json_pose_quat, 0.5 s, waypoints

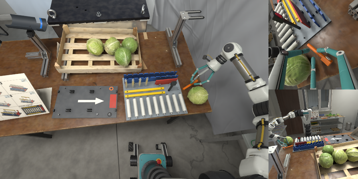R 634 -248 59, -30 49 -82, 42 -70 -57, 28, tips 0 -20 200, 18 10 200, -18 10 200. Base. Camera 191 193 868, 41 -2 -91, 2 -100 3
{"arm": {"position": [0.634, -0.248, 0.059], "rotation": [0.288, -0.919, -0.257, 0.082], "gripper": 0.028, "thumb": [0.000, -0.020, 0.200], "index": [0.018, 0.010, 0.200], "middle": [-0.018, 0.010, 0.200]}, "base": [0.000, 0.000, 0.000]}

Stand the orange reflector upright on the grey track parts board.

{"arm": {"position": [0.633, -0.249, 0.020], "rotation": [0.294, -0.916, -0.261, 0.083], "index": [0.018, 0.011, 0.200], "middle": [-0.018, 0.011, 0.200]}}
